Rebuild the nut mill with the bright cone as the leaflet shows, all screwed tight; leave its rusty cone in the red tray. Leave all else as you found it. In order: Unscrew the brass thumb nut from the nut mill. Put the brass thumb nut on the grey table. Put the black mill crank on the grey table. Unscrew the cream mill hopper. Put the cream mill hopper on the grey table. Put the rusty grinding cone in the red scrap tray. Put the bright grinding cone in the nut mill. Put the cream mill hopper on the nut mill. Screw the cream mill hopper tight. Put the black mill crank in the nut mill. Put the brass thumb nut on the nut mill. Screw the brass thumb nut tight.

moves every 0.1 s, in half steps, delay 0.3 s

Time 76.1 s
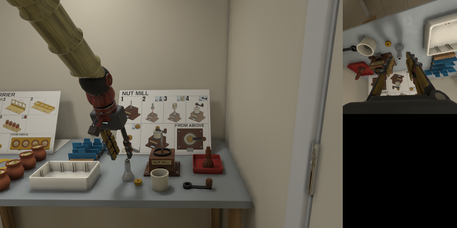C514 R458581444511591539403500526040e430453336

R502496497
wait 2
R503506502
R506518506
R507538514
R508550520
R508556520
R507550519
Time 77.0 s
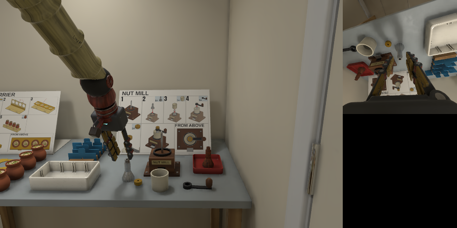C514 R459583444511591539403500526040e430454338

R506534513
R503518507
R502504501
hold
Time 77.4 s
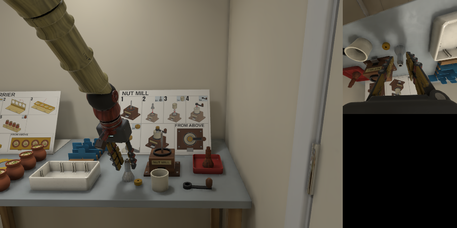C514 R460594449511592539403500526040e433460347

R501498498
R501498498500498500472
hold
hold
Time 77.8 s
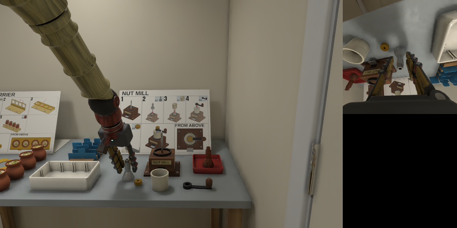C514 R460597450511591539403500526040e433461349

hold
hold
hold
hold
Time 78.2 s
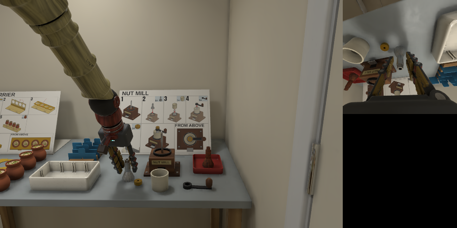C514 R460597450510591539403500525040e434461349

hold
hold
hold
hold
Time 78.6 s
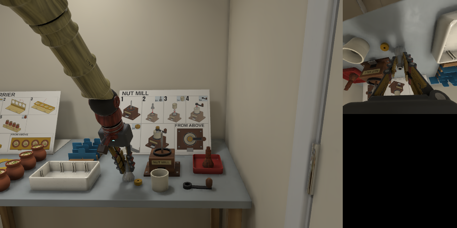C514 R460597450510591539403500525020e434461349

R501496498502500501490
hold
hold
hold
hold
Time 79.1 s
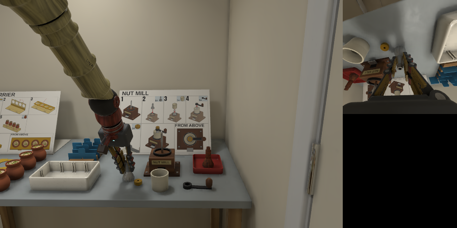C514 R460597450510591539403500525020e434461349

R501496498500500500500
hold
hold
R502484497
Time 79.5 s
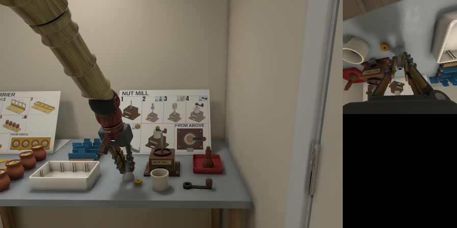C514 R460597450510591539403500525019e434461349

R504468498500502500500
R511440505500508500500
R519416510500516500500
R536396521500526500500
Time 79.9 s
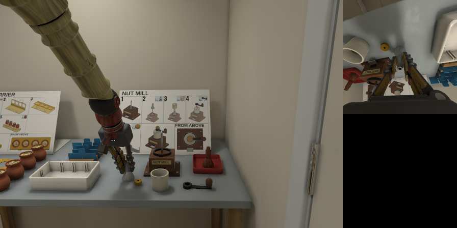C514 R461596450510591539403500525019e433460348

R551390528500534500500
R562392536500538500500
R567396539500540500500
R572402543501540498500
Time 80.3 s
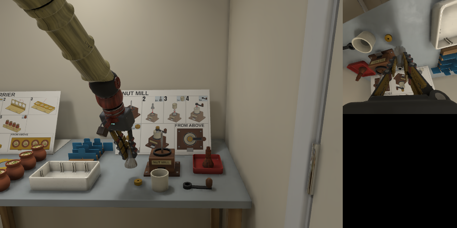C514 R466579453515592537408500538019e433456344

R575410542501538498500
R570430539503532499500
R559452534504524498500
R539484521502514497500
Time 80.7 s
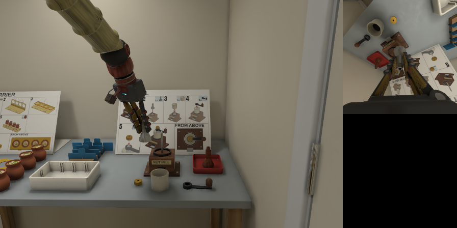C514 R479559462525592531422500562019e435456348

R521502509
R507506500
hold
R499496497
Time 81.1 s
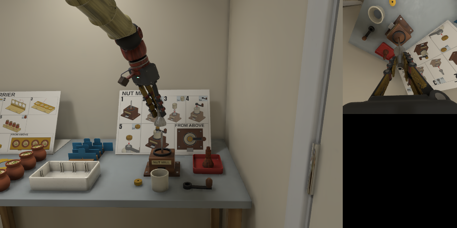C514 R490552468529592527431500573019e438458353

hold
hold
hold
hold
